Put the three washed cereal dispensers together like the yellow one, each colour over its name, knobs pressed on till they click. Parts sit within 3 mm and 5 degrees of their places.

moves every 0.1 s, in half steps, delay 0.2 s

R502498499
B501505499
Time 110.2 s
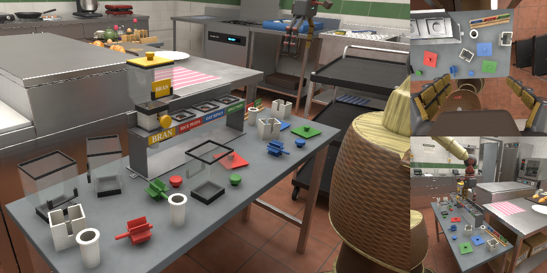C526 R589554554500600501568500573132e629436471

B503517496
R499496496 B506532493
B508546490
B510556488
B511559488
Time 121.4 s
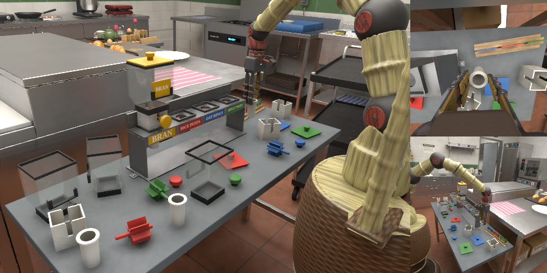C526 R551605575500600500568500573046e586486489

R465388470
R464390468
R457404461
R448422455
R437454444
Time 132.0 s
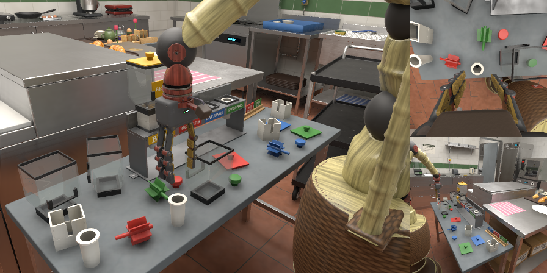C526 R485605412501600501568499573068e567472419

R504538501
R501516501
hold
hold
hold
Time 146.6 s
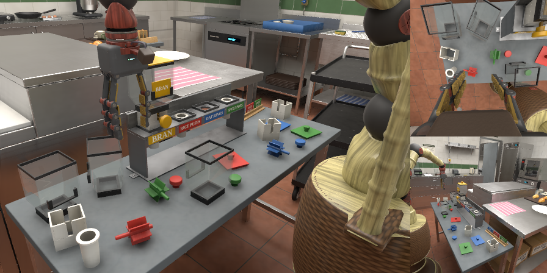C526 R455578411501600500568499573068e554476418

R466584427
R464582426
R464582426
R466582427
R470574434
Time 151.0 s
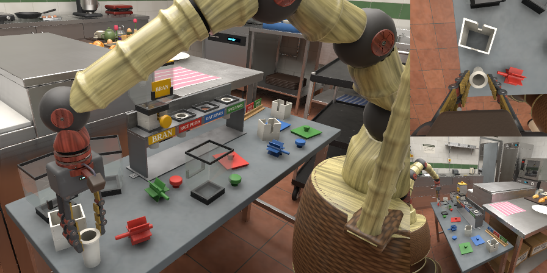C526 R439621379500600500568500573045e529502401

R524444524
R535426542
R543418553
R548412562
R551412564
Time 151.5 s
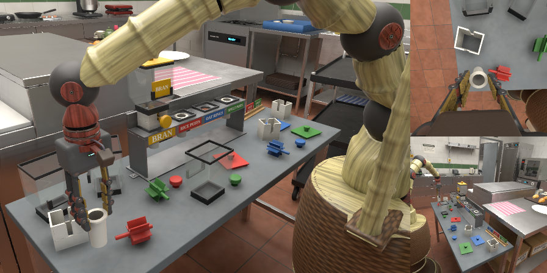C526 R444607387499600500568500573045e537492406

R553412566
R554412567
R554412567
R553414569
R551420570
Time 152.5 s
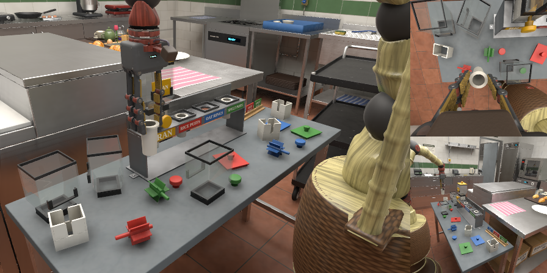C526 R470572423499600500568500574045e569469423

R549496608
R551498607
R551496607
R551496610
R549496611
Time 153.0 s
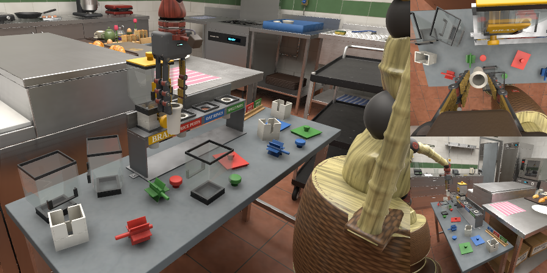C526 R482571450500600500568500573045e578466430

R548498610
R542500610
R536502612
R531506615500500500500
R526508616
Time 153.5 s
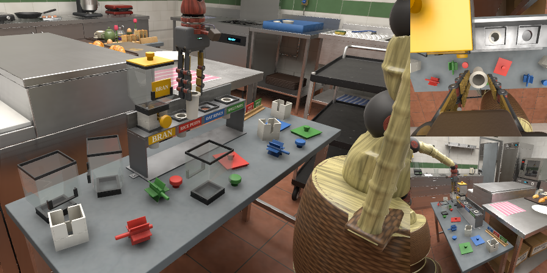C526 R492572478500600500568500573045e581466437

R525512618
R525510618
R524510616
R524510614
R521510605
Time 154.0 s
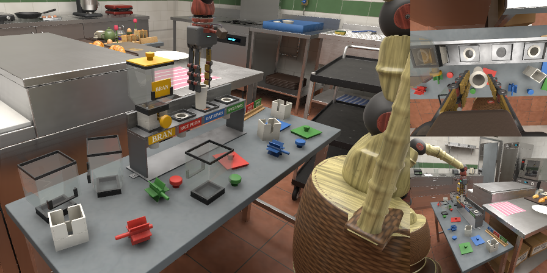C526 R498575507500600499568501573045e577469449

R518508591
R514504567
R511502543
hold
R504498504
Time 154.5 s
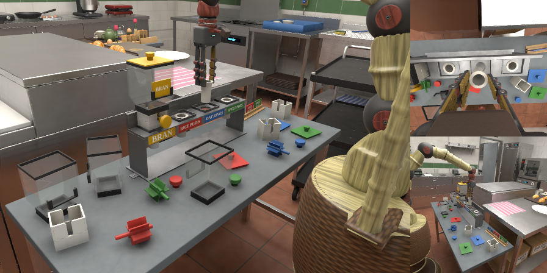C526 R502577527500600500568500573045e574473459

hold
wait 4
R503498500
hold
hold
hold
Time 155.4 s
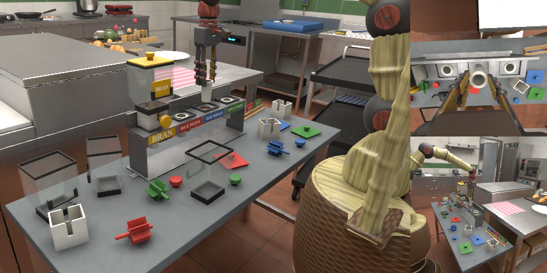C526 R502577528500600500568500573045e574474459

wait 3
R503500500501500501500
R504504499504500504500
R507512496507500507500
R509516494508500509500
R507518496510500510500
R506518494508500509500
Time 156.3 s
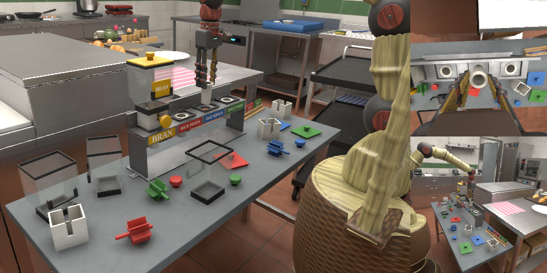C526 R503580527496600504568499573045e576472457

R506516494506500506500
R506510497503500503500
R506504500
R504500499499500499500
R501498501496500496500
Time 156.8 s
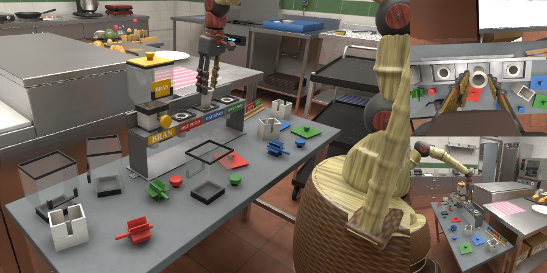C526 R503584527492599509568499573045e578472455

R499500504494500494500
R497502506493500493500
R497502506492500491500
R497500506493500493500
R499502504494500494500
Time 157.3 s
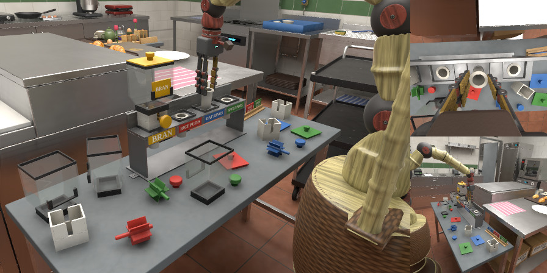C526 R502585527497600504568499573045e574474459

R501504501
R501502501499500499500
hold
hold
hold
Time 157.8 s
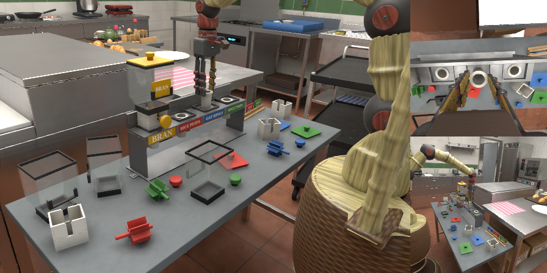C526 R502586528500600501568499574045e572476461

R503502500
R503510500
R503524500
R501534499
R501540499
R504540499
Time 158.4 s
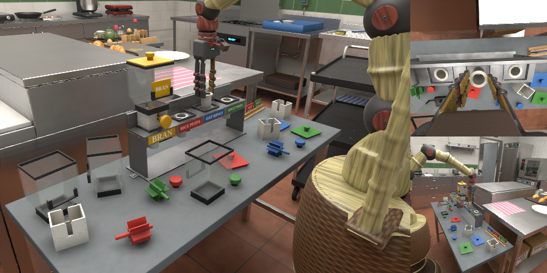C526 R502590528500600501568499573045e570477462

R504532499
R504524499
R503514500
R503508500
R503502500500500500497
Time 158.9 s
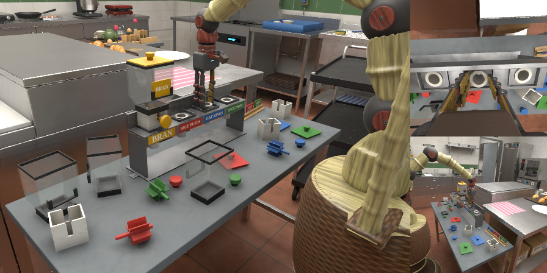C526 R502599528500600501568499573045e568480464

hold
hold
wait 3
R503496500499500501506
hold
hold
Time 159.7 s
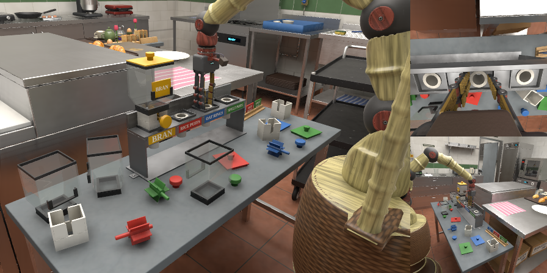C526 R502600528500600501568499574045e568480464

hold
hold
hold
hold
hold
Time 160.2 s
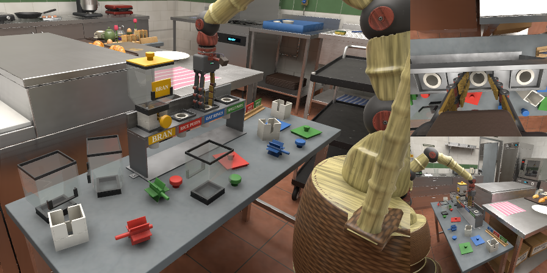C526 R502600528500600500568500573051e568480465

R503490500
R504480499500502500500
R510466502500504500500
R521454505500508500540
R544454513500514500540
R568460518500518500500
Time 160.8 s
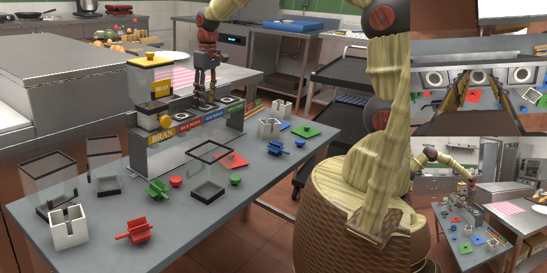C526 R503595529500600500570500572051e570478463

R592476526500520500500
R606488531500522500500
R614496534500522500500
R615498533500522500500
R614504532500522500500
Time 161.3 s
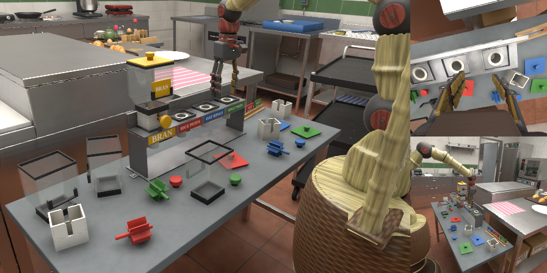C526 R525589535499600500581500558080e583473461

R611512532501522499500
R601532530500522497500
R592550526500522497500
R580570523500522497500
R575582520501522499500
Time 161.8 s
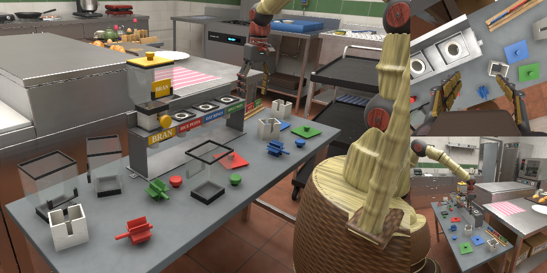C526 R552596543499600500591501541091e592472463

R566582517501520499500
R555570514501518499500
R539550509501512499500
R524530505500508500500
R511512500
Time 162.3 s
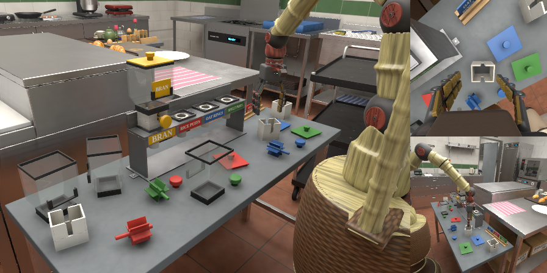C526 R567614548500600500597500526091e594478473

R504502499e496498510
hold
hold
hold
hold
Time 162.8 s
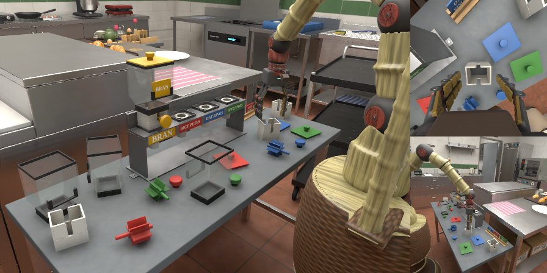C526 R568616548500600500597501525091e595478474

hold
R499496499
hold
R500496497
R500496497
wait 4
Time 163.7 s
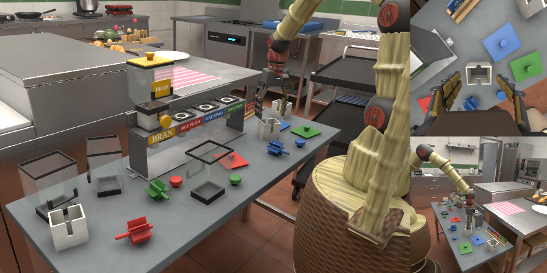C526 R568616548500600500597501525091e594478474

hold
R500500497
R503504497501500499500
R503512497
R503520497
R500526497
R501528499
R500526497
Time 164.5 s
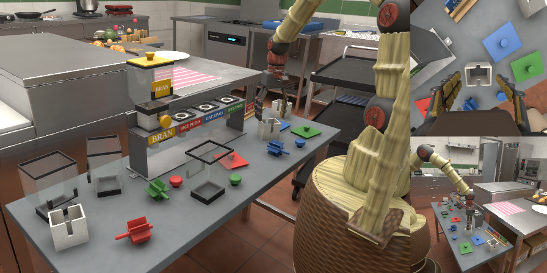C526 R568620548500600500597500525091e594480476

R501524499
R500516497
R500508497
hold
hold
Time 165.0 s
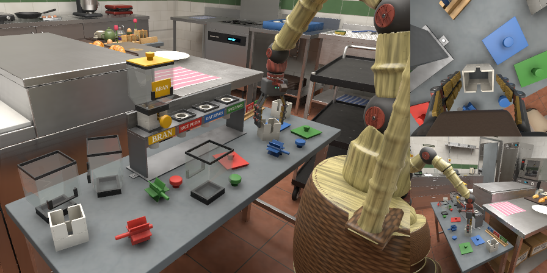C526 R568626548500600500597500525091e593482479

R501498499501500501478
hold
hold
hold
R500496497
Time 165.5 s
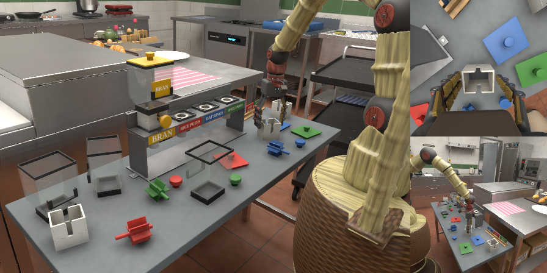C526 R568626548500600501597500525091e593482479

hold
hold
hold
hold
R500496497500500500495
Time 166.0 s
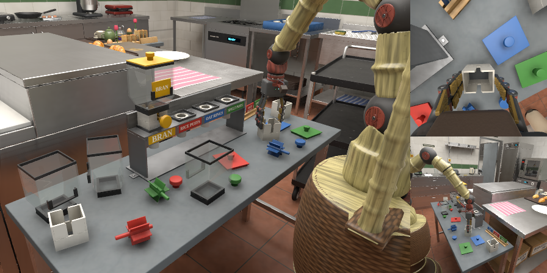C526 R568626548500600500597500525073e593482479

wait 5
R501490499
R499480499
R496460496501496499500
R489440491501492499500
R482420487500486500500
R478406483499482501500
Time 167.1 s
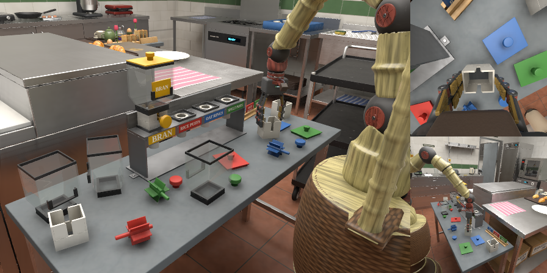C526 R568622548500600501597500526073e593479475

R475400480499480501500
R473398481500480500500
R471400481499478499500
R466402482499476499500
R455418485499478499500
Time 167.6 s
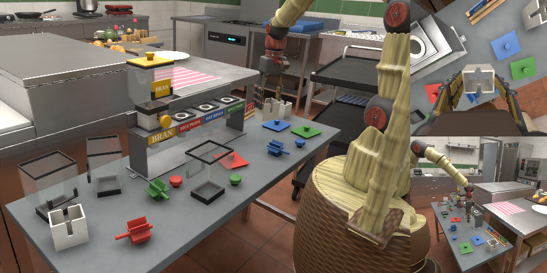C526 R562599543500600501591500541073e596470461

R441436491500478500500
R424460499499478501500
R412478507499476501500
R406492518499478501500
R405496528501478501500
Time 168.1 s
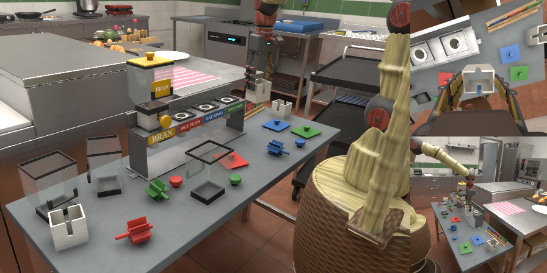C526 R547583541500600501581499558073e591469459

R416498534501480501500
R432498533501482501500
R451496527500488503500
R471496517500492503500
R487496507
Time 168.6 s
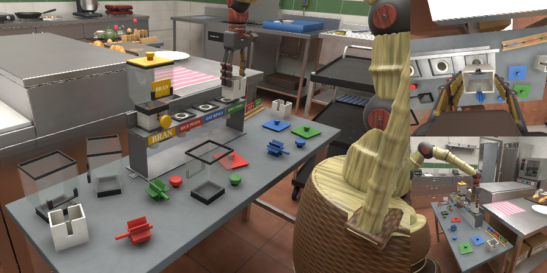C526 R526582549501600501570499572073e580475469

hold
hold
hold
hold
hold
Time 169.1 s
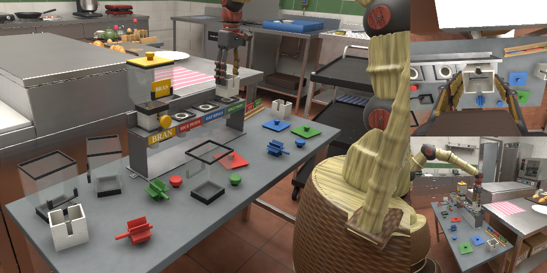C526 R523582550500600501568500573073e580476470

hold
R503496500
hold
R503498500
hold
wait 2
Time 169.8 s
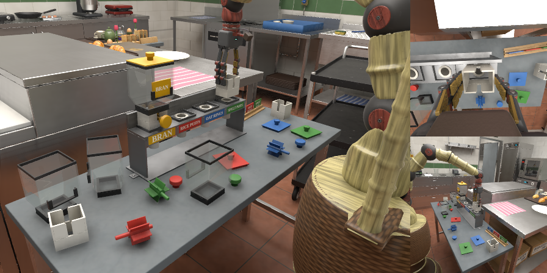C526 R523583551500600500568500573073e580476470

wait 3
R503498497503500500500
R504500496507500502500
R504504496510500502500
R503506494510500502500
R503508494508500500500
R501506496507500502500
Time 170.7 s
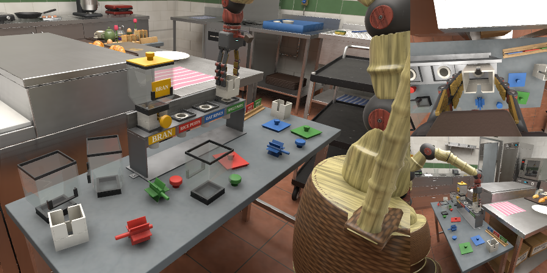C526 R524584550499600505568497573073e581475467

R504504496
R504502496
R503502497497500500500
R501502499496500499500
R501504501493500498500
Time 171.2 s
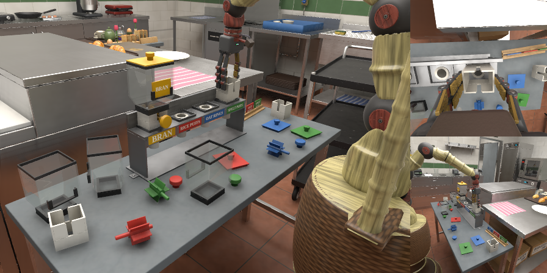C526 R524586549498600509568495573073e581474466

R503506503493500498500
R503508503490500498500
R503508503493500498500
R503504503493500498500
R501500501
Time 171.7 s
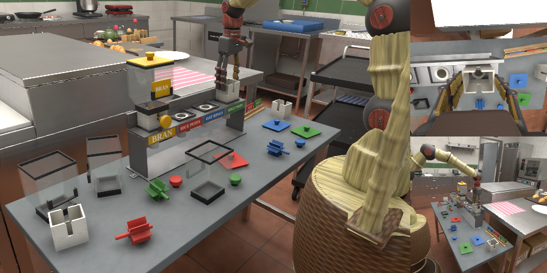C526 R523588550499600503568499573073e579477470

hold
hold
hold
R501496499500500500511
hold
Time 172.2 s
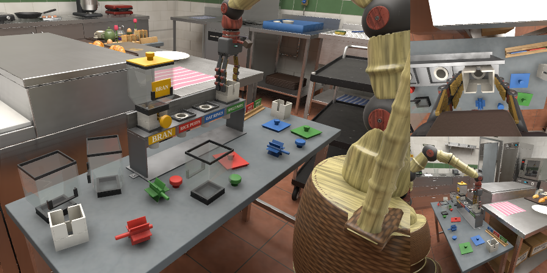C526 R524588551500600501568500573073e579478471

hold
hold
hold
hold
hold
hold
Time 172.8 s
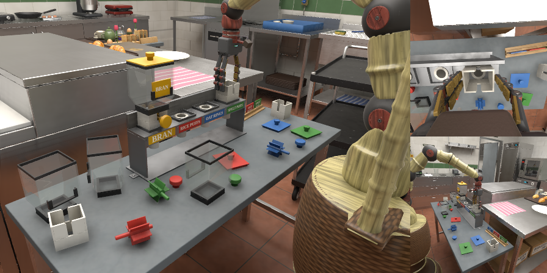C526 R524588551500600500568500573084e579478471

R501492499
R501484499
R503468500500498500500
R506456500500494500508
R514448509500486500500
R525448517500478500500
R543458533500470500500
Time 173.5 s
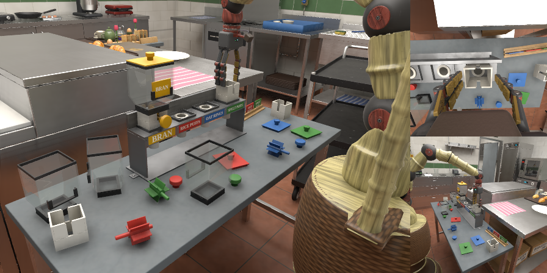C526 R525581551500600500565500576084e580476470

R559474546500464500500
R573488555500460500500
R578494561500460500500
R581500561500460500500
R578504561500460500500
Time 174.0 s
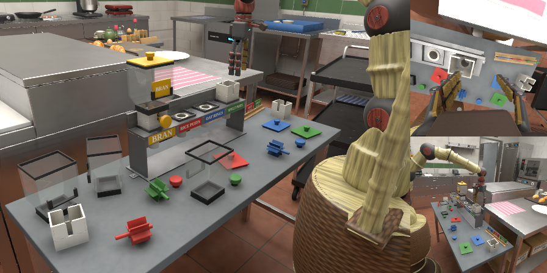C526 R539575563500600500538500592092e586476474

R575514558500460500500
R573526555501460499500
R570540552501460499500
R566550548501460499500
R563556548503462500500
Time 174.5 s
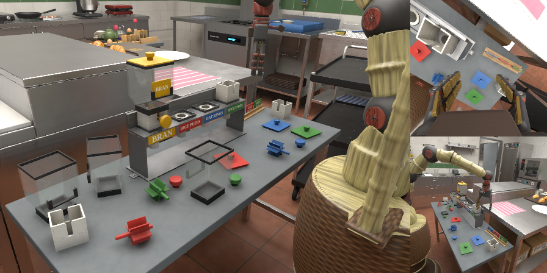C526 R558581578500600500504500600092e591481484

R563556548503462500500
R564556546501460499500
R563556548501460499500
R561558546500460500500
R563558548501460501500
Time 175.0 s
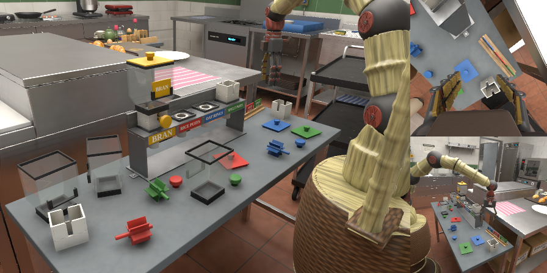C526 R574596591500600500469500595092e596489496

R564558546503460500500
R563556545503462500500
R556550541501466499500
R549542536501470499500
R534530526503478500500
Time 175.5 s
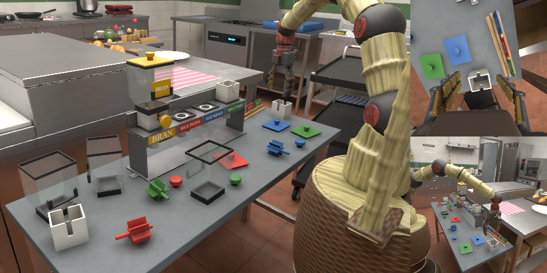C526 R590611603500600499439500580092e602501508

R521516516503486500500
R508504506
hold
R500496497500500500500
hold
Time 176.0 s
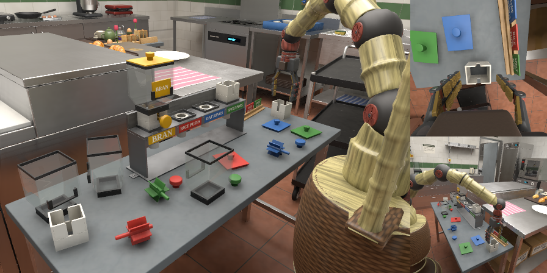C526 R595616608500600500431500572092e604506511

hold
hold
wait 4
R499494496
R497494494
hold
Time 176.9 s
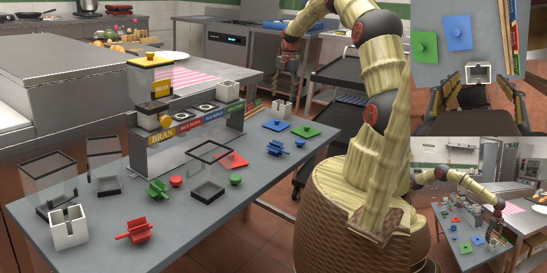C526 R595616608500600500431500572092e604506511

hold
hold
R500500497
R500506497
R499514496
R499520496
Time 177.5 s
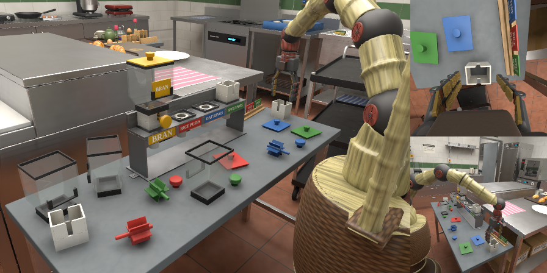C526 R595616607500600500431500572092e604506511

R499526496
R499528496501498501500
R500526497
R501522496
R500514497501500499500
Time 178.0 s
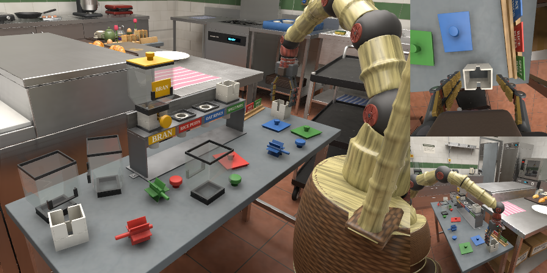C526 R594623607500600500430500571092e604508513

R500508497
R500502497
hold
R500496497
R500494497500500500477
